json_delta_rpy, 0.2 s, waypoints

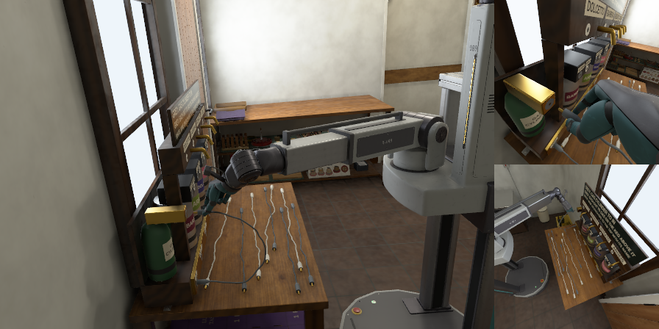R 778 242 298, 50 10 -86, 19 -98 0, 0, tips 19 37 121, 16 63 122, 7 32 70, -8 29 64, -17 31 56. Base. Camera 620 1231 798, 2 -94 -34, -100 1 -8

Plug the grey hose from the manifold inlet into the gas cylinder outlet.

{"arm": {"position": {"x": -0.8, "y": -0.1, "z": 0.0}, "rotation": {"roll": 0.1, "pitch": -0.1, "yaw": 0.0}, "thumb": {"thumb_x": 0.7, "thumb_y": 7.2, "thumb_z": -2.7}, "index": {"index_x": 1.1, "index_y": -8.3, "index_z": -1.8}, "middle": {"middle_x": -0.1, "middle_y": 0.0, "middle_z": 0.4}, "ring": {"ring_x": -0.5, "ring_y": 0.1, "ring_z": -1.6}, "little": {"little_x": 0.8, "little_y": -0.4, "little_z": 1.1}}, "base": {"forward": 0.1, "left": -0.7, "turn_left": 0.0}}
